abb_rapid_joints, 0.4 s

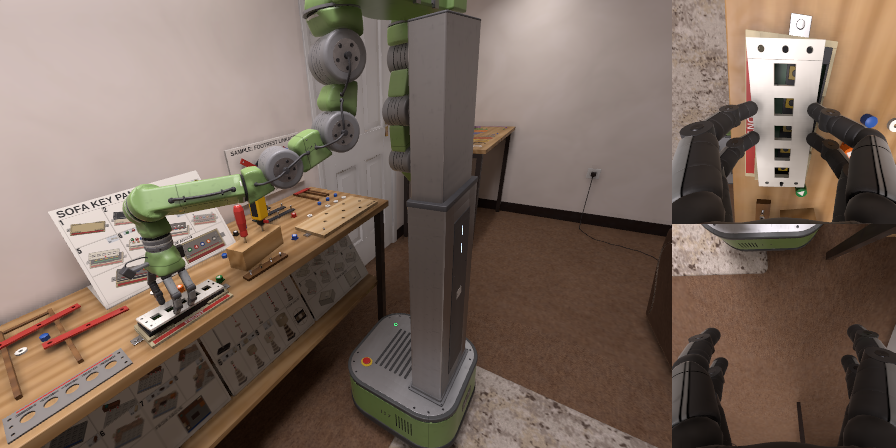R joints 101 -17 9 73 160 78 57, 67 -422 639, -1 0 -100, 100 -1 -1, 126, tips 18 -74 147, 18 74 147, -18 74 147, -18 -74 147. L joints 64 9 48 36 147 107 -93, 342 659 872, 1 7 -100, 100 8 2, 50, tips 18 31 146, 18 -35 147, -18 -35 147, -18 34 147. Torso joints 790. Base. Camera -381 857 1330, 59 -69 -43, -78 -62 -9
T_ROB_R: MoveAbsJ [101.0,-16.8,9.4,73.3,159.8,78.0,56.6], vmax, fine, tool0;
T_ROB_R: g_MoveTo 126.1;
T_ROB_R: Set_thumb [18.4,-73.9,146.7];
T_ROB_R: Set_index [18.4,73.7,146.7];
T_ROB_R: Set_middle [-18.4,73.7,146.7];
T_ROB_R: Set_ring [-18.4,-73.7,146.7];
T_ROB_L: MoveAbsJ [63.8,9.1,48.1,35.8,146.8,106.8,-92.8], vmax, fine, tool0;
T_ROB_L: g_MoveTo 50.5;
T_ROB_L: Set_thumb [18.5,31.3,146.4];
T_ROB_L: Set_index [18.4,-35.2,147.0];
T_ROB_L: Set_middle [-18.4,-35.3,146.7];
T_ROB_L: Set_ring [-18.4,34.0,146.8];
Set_torso [790.4];
Set_base [0.0,0.0,0.0];

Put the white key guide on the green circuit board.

T_ROB_R: MoveAbsJ [101.1,-16.8,9.4,73.3,159.9,78.1,56.4], vmax, fine, tool0;
T_ROB_R: Set_index [18.4,73.6,146.7];
T_ROB_R: Set_middle [-18.4,73.6,146.7];
T_ROB_R: Set_ring [-18.4,-73.6,146.7];
T_ROB_L: MoveAbsJ [63.2,10.3,47.6,34.7,147.5,106.2,-96.7], vmax, fine, tool0;
T_ROB_L: g_MoveTo 35.5;
T_ROB_L: Set_thumb [18.5,12.4,140.5];
T_ROB_L: Set_index [18.4,-5.4,138.0];
T_ROB_L: Set_middle [-18.4,-6.3,138.7];
T_ROB_L: Set_ring [-18.4,6.1,138.8];
